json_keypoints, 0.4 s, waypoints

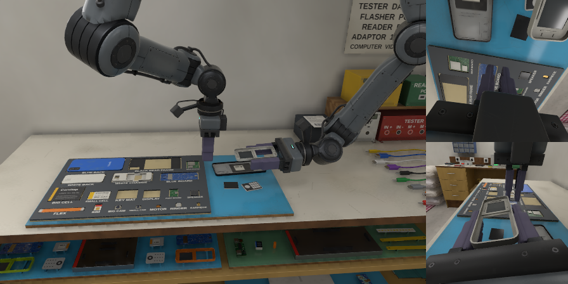R 171 -1 96, 33 94 -3, 92 -31 21, 49. L 248 97 90, 2 3 -100, -93 38 0, 13. Base. Camera -499 472 499, 81 -42 -40, -46 -89 1
{"right": {"points": [131.5, -113.9, 100.3, 139.0, 10.2, 88.7, 203.0, -11.5, 103.5]}, "left": {"points": [246.2, 93.4, 210.3, 232.9, 103.5, 90.3, 263.4, 91.1, 90.4]}, "base": [0.0, 0.0, 0.000]}

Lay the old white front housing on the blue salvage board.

{"right": {"points": [119.7, -115.7, 98.2, 139.3, 5.9, 98.6, 190.4, -14.9, 99.4]}, "left": {"points": [196.0, 41.1, 261.3, 159.7, 56.2, 141.4, 232.5, 27.3, 141.3]}}
